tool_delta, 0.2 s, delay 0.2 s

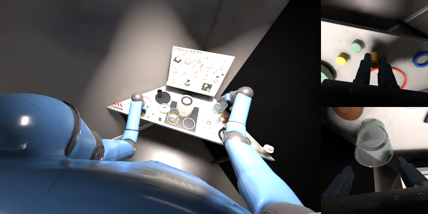R 512 681 511, 7 91 42, -99 0 15, 94. L -145 781 475, 4 99 13, -95 0 32, 20. Base. Camera 1625, 0 83 55, 100 0 0

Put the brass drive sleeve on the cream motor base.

R500500500 L470455432500500500480 B500500500
